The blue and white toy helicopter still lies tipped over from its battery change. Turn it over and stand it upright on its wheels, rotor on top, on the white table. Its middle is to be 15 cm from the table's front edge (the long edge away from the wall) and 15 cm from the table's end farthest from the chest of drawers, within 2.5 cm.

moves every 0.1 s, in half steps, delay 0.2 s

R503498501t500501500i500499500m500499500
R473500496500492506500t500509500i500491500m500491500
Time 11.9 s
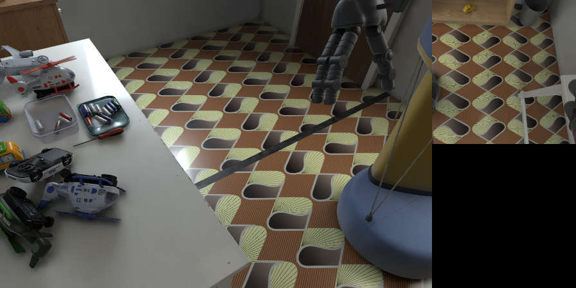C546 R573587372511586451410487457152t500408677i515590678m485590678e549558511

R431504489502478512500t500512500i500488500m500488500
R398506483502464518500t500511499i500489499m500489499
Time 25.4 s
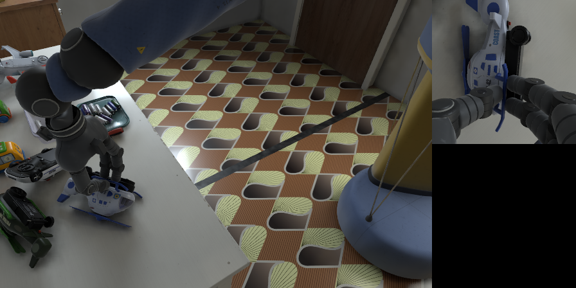C546 R442636352507599514533484593002t500487677i515511679m485511679e550514385

R504492501t500520490i500487493m500487494
R503490501i500486494m500487494
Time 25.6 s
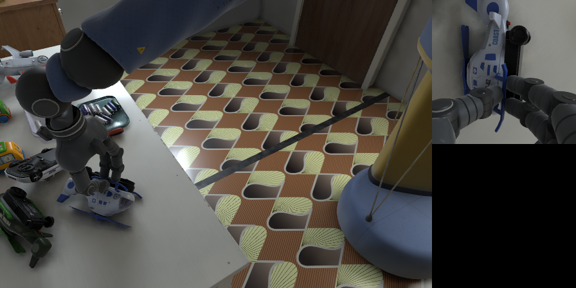C546 R442636352507599514533484593000t500489676i515511678m485511678e550515385

R503488501
R507480502m500486494
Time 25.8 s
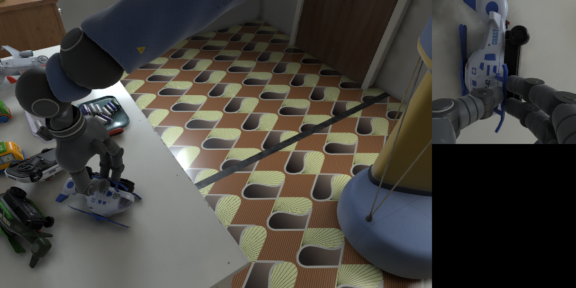C546 R442636352507599514533484593000t500490676i515511677m485510678e550514385

R513468500i500486494
R523452501
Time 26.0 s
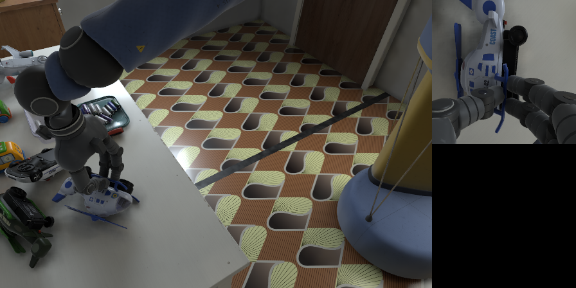C546 R442635352507599514533484593000t500490676i515511678m485510678e551513385

R536444501e510466505
R546444498
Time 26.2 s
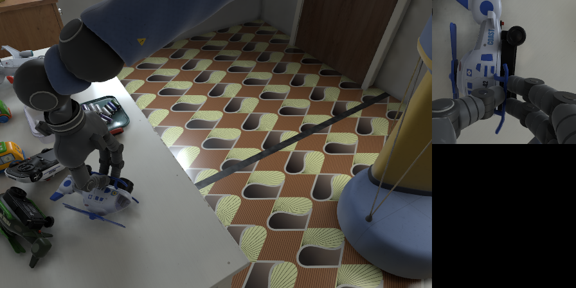C546 R444631352507599514533484593000t500491676i515511678m485510678e552509386

R548454499
R532472500
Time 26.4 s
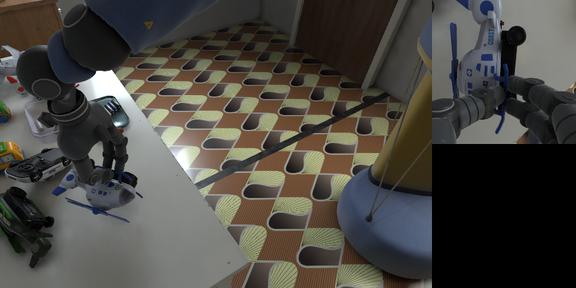C546 R447627352507599514533485593000t500491676i515511678m485510678e553505386

hold
R503496501
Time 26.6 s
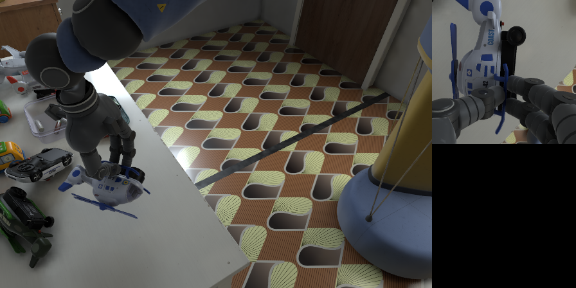C546 R452622352507599514533485593000t500491676i515511678m485510678e557496387

hold
R504492501500498500500
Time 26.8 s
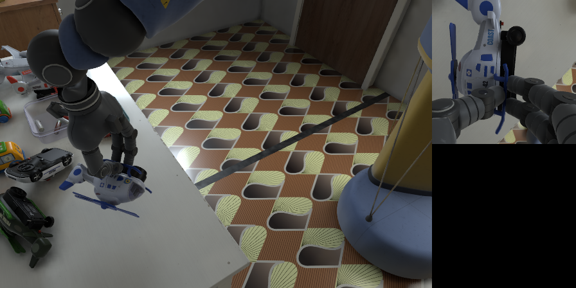C546 R452623352507599514533484593000t500491676i515511678m485510678e557497387

R508484499499482504500
R510478499496464508500
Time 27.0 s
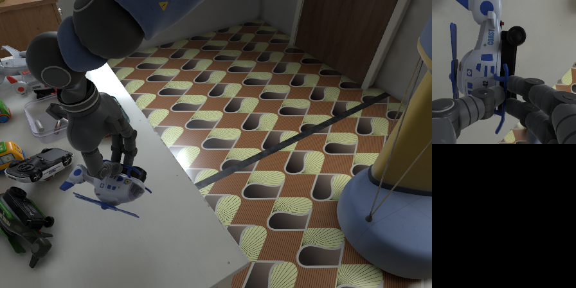C546 R452623352507599514532484593000t500491676i515511678m485510678e557497387

R515476495497452509500
R518480492499450509500
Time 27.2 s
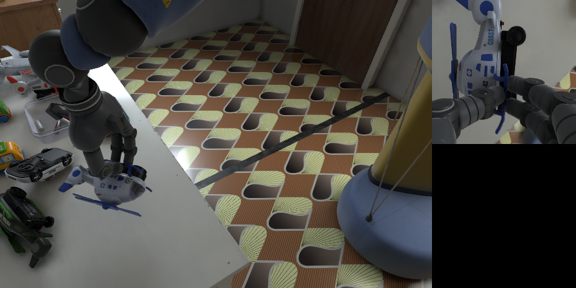C546 R453621351503599514521486597000t500491676i515511678m485510678e559493386

R521486487501450508500
R523490486501450508500e525480479
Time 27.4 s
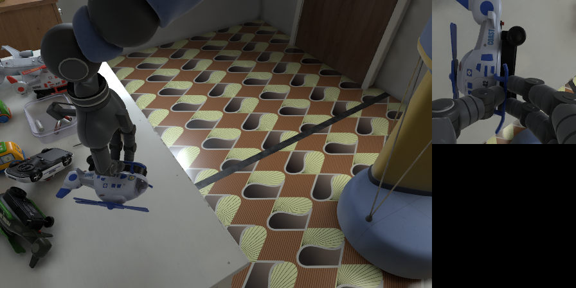C546 R454619350497599513504487599000t500491676i515511678m485510678e563488384

R527492485501450510500e522478489
R529492484503450510500e517480494
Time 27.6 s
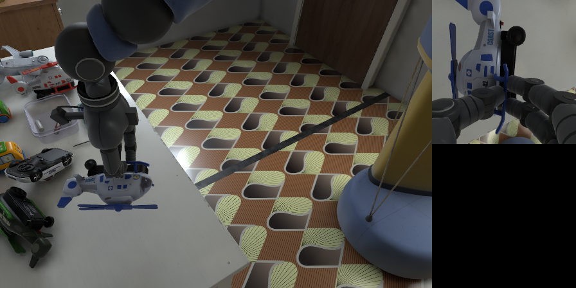C546 R456619349492599513486486598000t500491676i515511678m485510678e567484382

R530492482505450509500e515482495
R532494481506450511500e513484496
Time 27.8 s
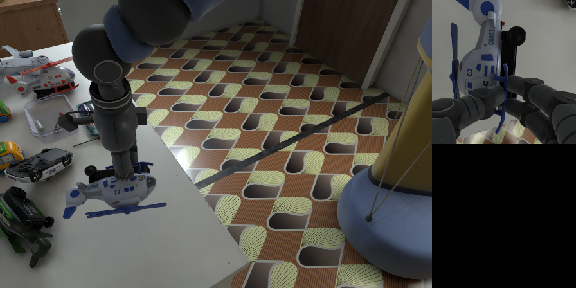C546 R459619347486598512469484594000t500491676i515511678m485510678e570480382

R532496481508452510500e512486498
R532498481509452510500e508490499
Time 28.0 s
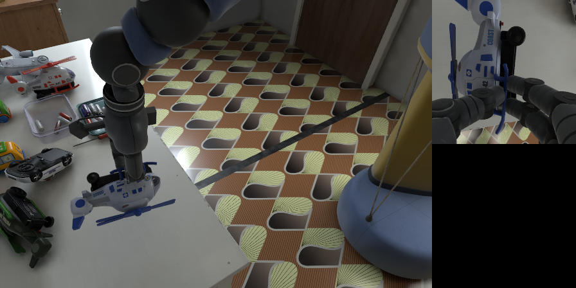C546 R461618345482598511457482588000t500491676i515511678m485510678e571478382

R530498482509452510500t500517492i500485493e504492501
R530500484512452511500e504496501
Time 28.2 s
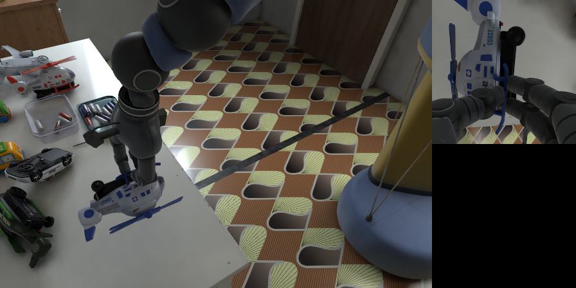C546 R464619343475596510440476576000t500491676i515511678m485510678e574474382

R528500483512452511500e504498499
R527504485514452510500e499502498
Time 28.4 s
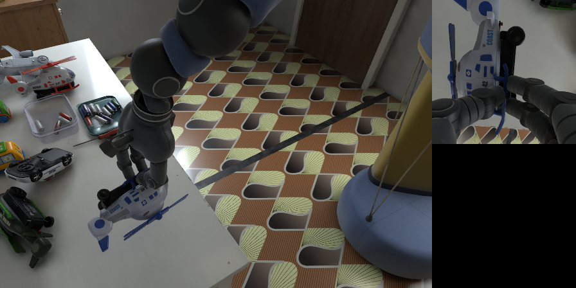C546 R467619341470595509428471564000t500491676i515511678m485510678e576472383

R523506486516454512500e495506497
R522510489516454512500e493510498
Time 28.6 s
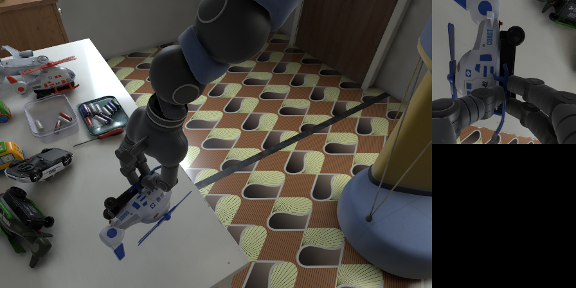C546 R469620339464593508420465549000t500491676i515511678m485511678e577470383

R520516489518454511500e494512494
R517522493518456511500e491518490
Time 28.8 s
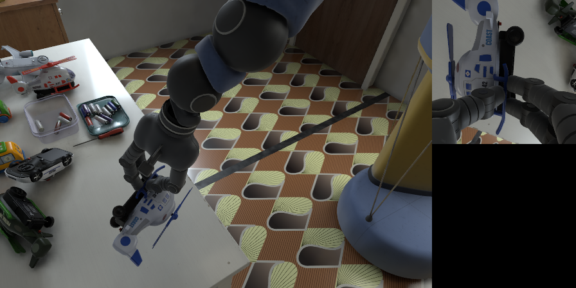C546 R471621337459591508415459532000t500491676i515511678m485511678e577470383

R513530496513466508500e479528494
R510538499508478506500e467536502
